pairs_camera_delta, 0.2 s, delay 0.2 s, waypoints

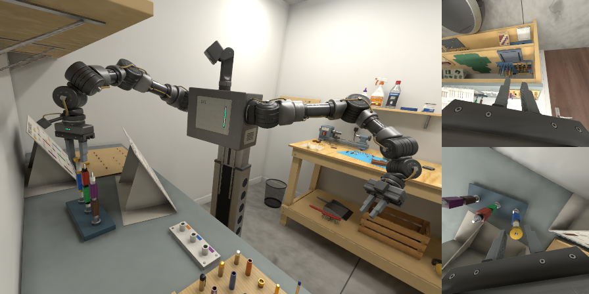R -506 37 704, -9 96 28, -98 -14 15, 38. L 520 231 703, -67 73 -8, 36 23 -91, 22. Base. Camera 1341, 9 -96 -28

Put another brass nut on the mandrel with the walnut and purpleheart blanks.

R: position x=+2 y=-18 z=+13 rotation rx=-0.1 ry=-0.1 rz=+0.4 | L: position x=+0 y=+0 z=+0 | base forward=+0 left=+0 turn_left=+0.0
